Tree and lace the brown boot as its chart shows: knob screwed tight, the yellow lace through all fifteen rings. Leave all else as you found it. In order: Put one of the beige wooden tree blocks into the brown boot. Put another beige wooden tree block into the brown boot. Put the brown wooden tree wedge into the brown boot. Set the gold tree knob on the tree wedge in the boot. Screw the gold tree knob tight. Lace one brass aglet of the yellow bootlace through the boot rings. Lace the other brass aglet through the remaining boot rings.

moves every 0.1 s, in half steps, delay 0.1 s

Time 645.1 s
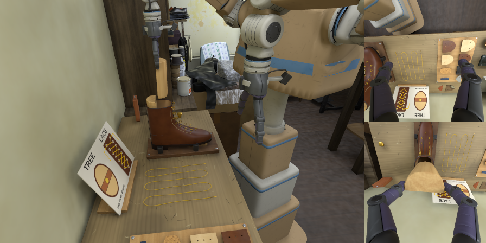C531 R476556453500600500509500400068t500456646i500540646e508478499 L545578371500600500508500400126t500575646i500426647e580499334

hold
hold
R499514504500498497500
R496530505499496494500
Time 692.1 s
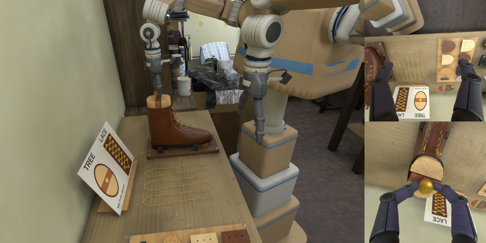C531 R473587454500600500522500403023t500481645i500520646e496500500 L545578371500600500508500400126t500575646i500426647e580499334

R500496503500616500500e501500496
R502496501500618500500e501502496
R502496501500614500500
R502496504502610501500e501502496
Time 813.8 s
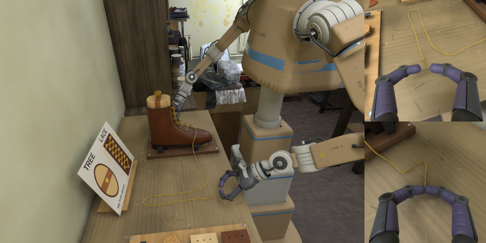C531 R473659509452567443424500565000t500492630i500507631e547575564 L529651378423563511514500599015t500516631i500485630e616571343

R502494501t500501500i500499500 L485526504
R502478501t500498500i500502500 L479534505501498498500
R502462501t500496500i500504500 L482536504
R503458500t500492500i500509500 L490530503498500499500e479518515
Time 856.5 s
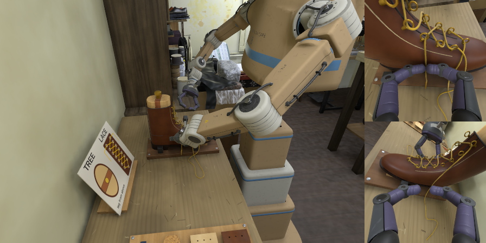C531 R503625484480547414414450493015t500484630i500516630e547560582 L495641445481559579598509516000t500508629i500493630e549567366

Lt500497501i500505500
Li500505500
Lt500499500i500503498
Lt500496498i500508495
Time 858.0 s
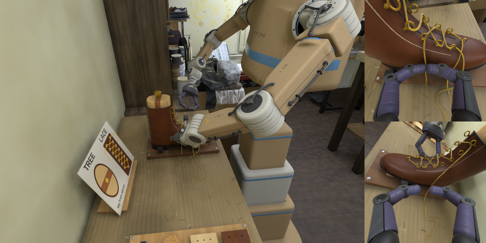C531 R503625485480547414414450493015t500484630i500516630e547560582 L495640443481559578598510517000t500508629i500495631e550567363

hold
hold
L503496500t500497498
hold
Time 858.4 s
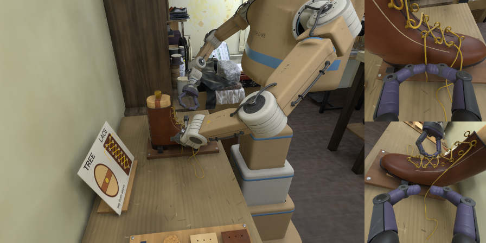C531 R503625485480547414414450493015t500484630i500516630e547560582 L496639441481559579598509517000t500508630i500495632e550566362

hold
hold
hold
hold
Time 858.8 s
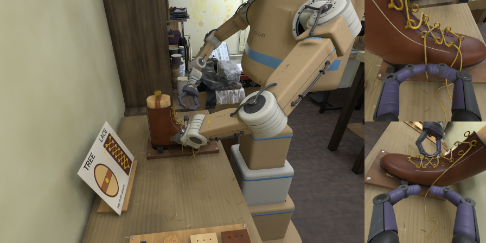C531 R503625485480547414414450493015t500484630i500516630e547560582 L496639441481559578598510517000t500508630i500495632e550566361

R505496496501492508500e489494495 L504496488
R507496493503486517500 L506490477
R507494490506478529500 L513478482504498501500
R511494485509468539500 L520464492507496500500
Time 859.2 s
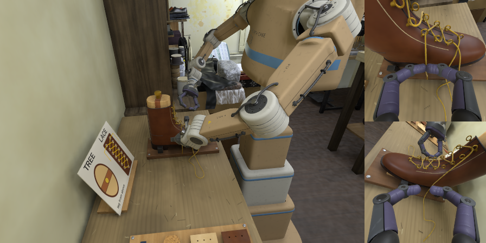C531 R503625484481547414417445488015t500484630i500516630e546559581 L496638439481559578598510517000t500508630i500495632e551565360

R514494483511462543500 L523454506507496500500
R514492483512462545500 L523450516510496500500
R513492485511462547500 L524448522510496500500e514492478
R513492485511460547500 L524450522510496500500t500496498
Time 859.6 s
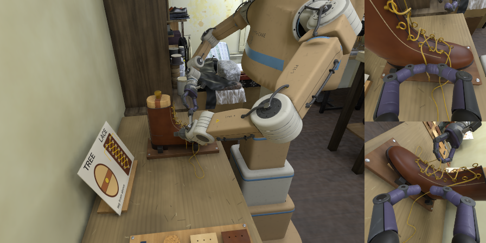C531 R506624481489549414445424464015t500484630i500516630e542557579 L500629440478554581598509520000t500508630i500495632e556565353

R514492483511460547500 L525452520510496500500t500497498
R516494482512460548500 L528454523513494499500
R514492483512460548500e471478482 L531460525516492499500
R514492483511460547500e471476482 L535468527516492499500
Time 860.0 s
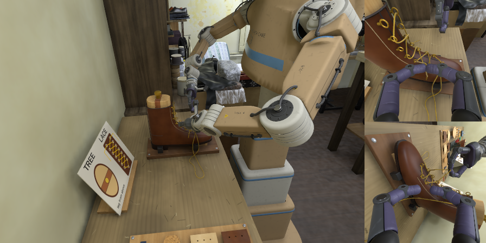C531 R508623477496553416488416447015t500484630i500516630e537554576 L505619445475548584597506525000t500508630i500495632e560564349

R516492484511460547500 L538474530517494500500
R516492484511460550500 L539482531517492500500t500496498
R514492483511460547500 L534488525516492502500i500509494
R514492483511462547500 L528492520514494501500i500508495
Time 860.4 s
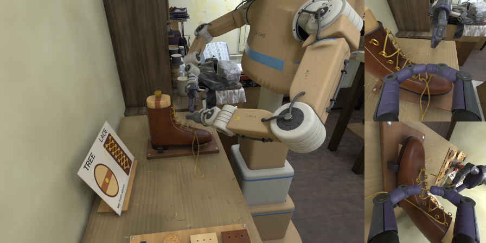C531 R511622474500560420534425444015t500484630i500516630e532549573 L512614451470538587595502531000t500508630i500495632e566568348

R516492482512460548500 L518496513t500497498i500507496
R514492483512460548500
R514492483511462547500
R517492483511462547500e479478475
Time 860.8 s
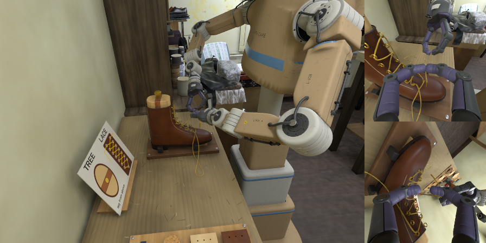C531 R514621470501567426573449455015t500484630i500516630e528546569 L516613454468533589594500534000t500508630i500495632e570571348

R519494484512460548500
R516496482511460547500
R513506472510466541500
R510518463508474533500
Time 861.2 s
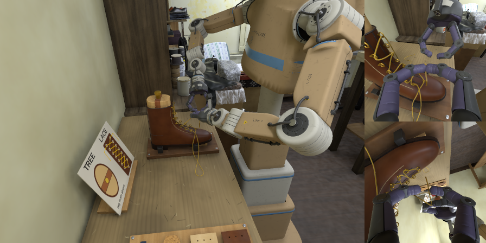C531 R517620467497572431596483478015t500484630i500516630e524542564 L516613454468533589594500534000t500508630i500495632e570571348

R506526460505484521500
R503528465
R501516481
R502504494500500500500
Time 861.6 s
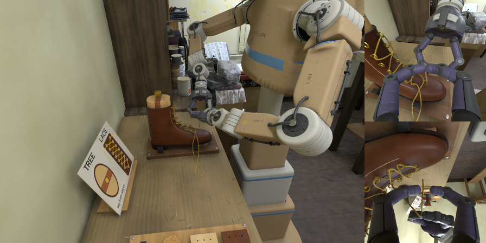C531 R518626458494574433600500491015t500484630i500516630e521546554 L516613454468533589594500534000t500508630i500495632e570571348

hold
hold
hold
R498502496504500505500
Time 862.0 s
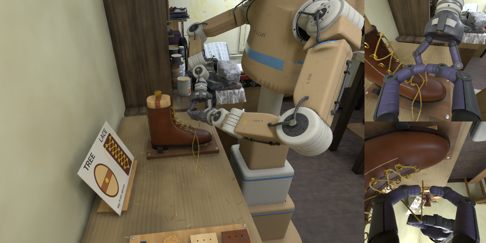C531 R518627458494574433600500491015t500484630i500516630e521546553 L516613454468533589594500534000t500508630i500495632e570571348

R494506488507500510500
R494506484506500509500
R497502480504500505500
R500498483
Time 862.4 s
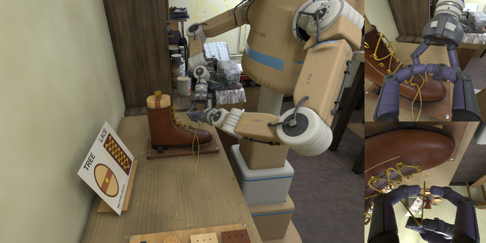C531 R517628455491576436599505491015t500484630i500516630e520547549 L516613454468533589594500534000t500508630i500495632e570571348

R501498486
R500498493
hold
hold
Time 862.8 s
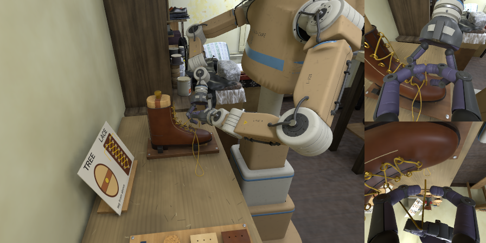C531 R516629452490577437599506491015t500484630i500516630e520547546 L516613454468533589594500534000t500508630i500495632e570571348

hold
Rt500506500i500495500
hold
Ri500495500
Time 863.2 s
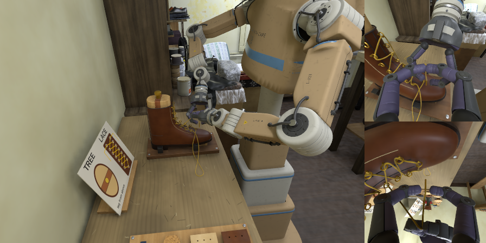C531 R516628452490577437599506491011t500487630i500514631e520547546 L516613454468533589594500534000t500508630i500495632e570571348

Rt500504500i500495500
Rt500503500i500495500
Rt500503500i500495500
Rt500499500i500499500
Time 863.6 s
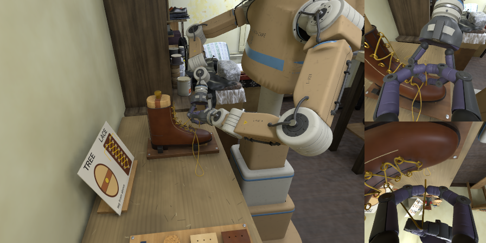C531 R516628452490577437599506491001t500491631i500509631e520547546 L516613454468533589594500534000t500508630i500495632e570571348

Rt500503498i500495497
Rt500506496i500491494
Rt500508495i500488493
hold
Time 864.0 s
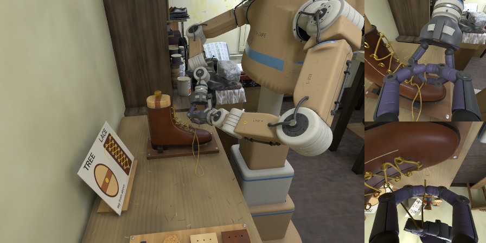C531 R516628452490577437599506491000t500492630i500507630e520547546 L516613454468533589594500534000t500508630i500495632e570571348

Ri500489493
hold
Rt500504497i500493496
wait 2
Rt500505497i500492496 Lt500499499i500502497
Lt500504500i500495499
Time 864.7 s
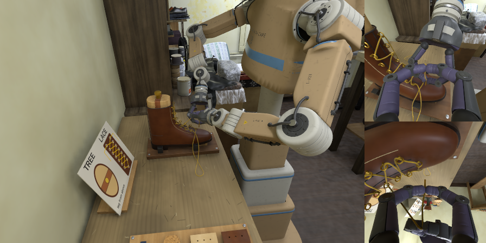C531 R516628452490577437599506491000t500492630i500507630e520547546 L516613454468533589594500534000t500508630i500495632e570571348

Lt500506500i500491499
Lt500506501i500491500
Lt500504500
hold
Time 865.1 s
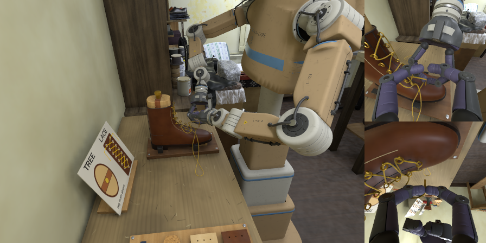C531 R516628452490577437599506491000t500492630i500507630e520547546 L516613454468533589594500534008t500513630i500489630e570571348

hold
hold
hold
L504496498
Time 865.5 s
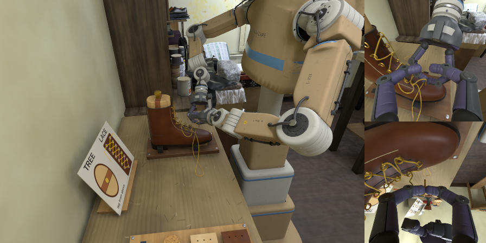C531 R516628452490577437599506491000t500492630i500507630e520547546 L516613454468533589594500534012t500515630i500486631e570571348

L509490484
R503496500498502499500 L515486466
R503496500497504490500 L521486444498500503500
R502494501492510480500 L524490426495502506500
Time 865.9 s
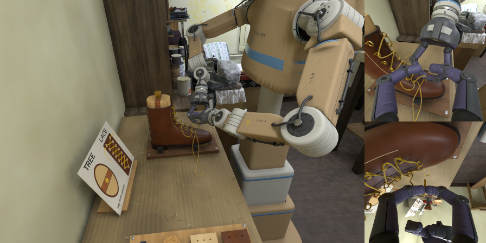C531 R516628452490577437599505491000t500492630i500507630e520547546 L517612450468533589594500534012t500515630i500486631e572569345

R500492500488518465500e503504512 L524498419492506511500e528454451
R499490502485524452500e506508516 L522506418489508515500e526454457
R499488502479528443500e512518521 L520512418488508516500e528458464
R500488503477530436500t500506497i500491495e518528523 L520512414488506516500e531458468
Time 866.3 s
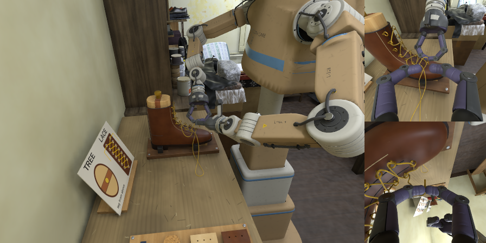C531 R516627452500573431596480479000t500492630i500507630e521548549 L522611432468536588595509531012t500515630i500486631e579559334

R500488503478530435500t500507496i500489494 L521512416488506516500
R502488501477532432500t500508495i500488492 L521512416488506516500
R500486497478532435500t500509494i500486491 L518510427489506515500
R499484492476532434500t500510493i500485490 L515508434491506513500
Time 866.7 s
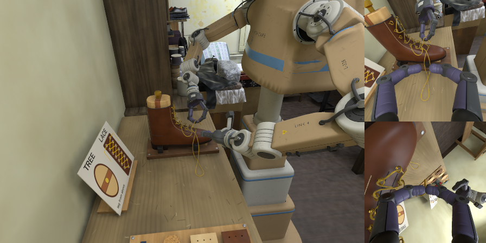C531 R516625451515556418567434467000t500492630i500507631e525555553 L526615413467539586594523525012t500515630i500486631e586550328

R492480477477532436500t500511493i500483489 L512504457493504510500
R486476461478532435500t500511492i500482488 L507502473494502505500
R486474451478532435500
R486472448478532435500t500512492
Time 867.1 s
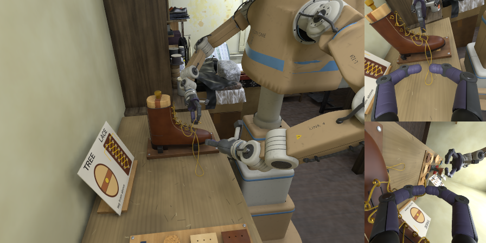C531 R514620445516533407518406470000t500492630i500507631e532566551 L528617402467542585593532520012t500515630i500486631e590546325

R485470450478532435500
R485470450478532435500 L503496502
R484470447476534434500
R485468445478534435500
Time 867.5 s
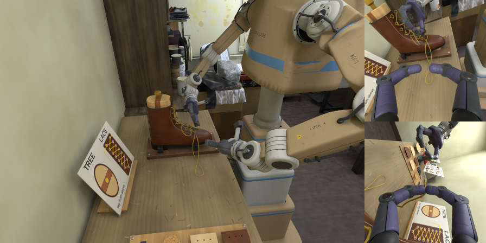C531 R510614433504512401465407488000t500493630i500507631e539576543 L528617402467542584593532520012t500515630i500486631e590546325

R490456441476530438500
R496438438471526445500 L498498506
R503420441466518458500e536522450 L489502519498502503500
R508404451464512472500e527512455 L479506532495504506500
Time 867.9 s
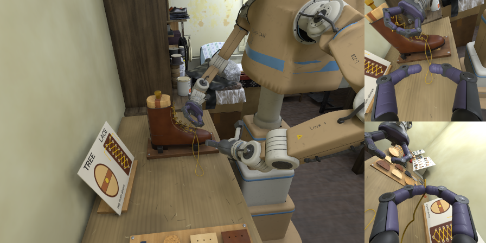C531 R507604420484496401427434515000t500493630i500507631e549584533 L528617402467542585593532520012t500515630i500486631e589546326

R506394477461508482500 L472510542494504508500
R503388502458504490500t500510493i500484489 L466510547493502510500
R499386522459504492500t500509494i500486491 L465510552493502510500
R498386530461504492500t500510493i500484489 L465510552493504510500
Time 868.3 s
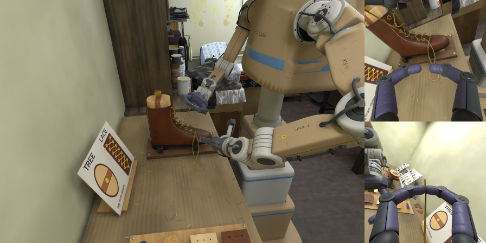C531 R507582414475472407419454536000t500493630i500507631e555587527 L522619410467543584591538516012t500515630i500486631e584552329

R496390536464502492500t500511492i500483488 L465510549491504509500
R493394544466502493500t500512492i500482488 L465510549491504509500
R490396552466504493500 L465512549493504510500
R488400555467504494500 L469510547493502510500
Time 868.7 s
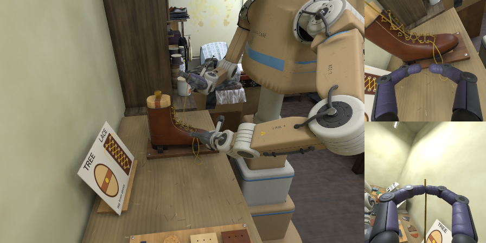C531 R505558422471450418417471548000t500493630i500507631e560589527 L514622421466545583589545511012t500515630i500486631e576558335

R487402559469502495500e503502502 L475506539493502507500
R486406564472502495500 L484504526495502504500
R483406572472502495500 L495500514498500503500
R485410573475502494500 L499498504
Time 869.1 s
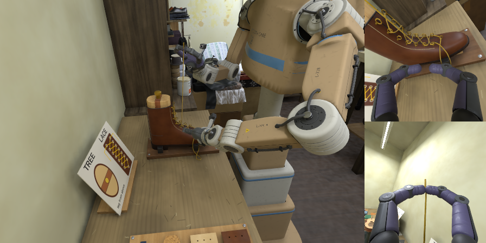C531 R501536435466435432417486554000t500493630i500507631e562590528 L508625428466547581586550507012t500515630i500486631e570563341

R484410574475502494500
R481416575476502495500
R480416579478502496500
R481418578481502496500
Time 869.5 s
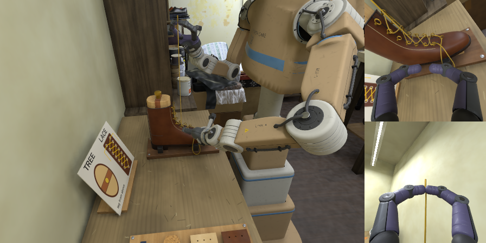C531 R497517451463425445417500556000t500493630i500507631e561590528 L507625429465547581586551508012t500515630i500486631e570563341

R482416576484502496500
R482414576485502497500e465486507
R484412574485502497500e457480508 Le493494500
R483408572487502498500
